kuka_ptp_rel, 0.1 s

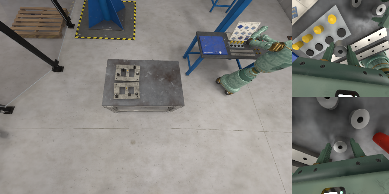R joints 58 7 -63 69 81 -111 42, 520 -45 747, -1 0 -100, 71 -71 0, 56. L joints 65 24 -54 92 112 -140 62, 520 141 887, 0 0 -100, -71 -71 0, 36. Torso joints 289. Base. Camera -992 2101 2161, 30 -5 -95, 0 -100 5

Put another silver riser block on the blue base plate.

R: PTP_REL {A1 -0.11, A2 0.14, A3 -0.02, A4 0.20, A5 -0.03, A6 0.02, A7 0.04}
L: GRIP(0.2)
